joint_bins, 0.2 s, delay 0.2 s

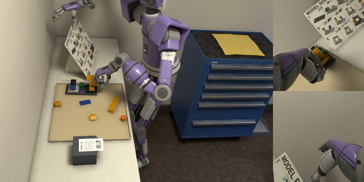R joints 0 113 18 132 47 -46 79, 476 -275 1207, 39 0 -92, 92 0 39, 96, tips 15 -12 123, 21 106 124, 4 106 125, -13 107 122. L joints 33 38 -40 134 32 -81 22, 357 69 957, 0 0 -100, -80 60 0, 25, tips 15 -26 124, 23 -67 125, 6 -66 125, -10 -42 56. Torso joints 509. Base. Camera 905 1318 1990, -42 -66 -62, -88 46 11

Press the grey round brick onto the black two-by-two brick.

128 128 128 128 128 128 128 255 128 128 128 128 128 128 128 128 128 128 128 128 151 112 124 103 140 126 114 27 128 128 128 128 128 128 128 128 128 128 128 128 128 128 128 128
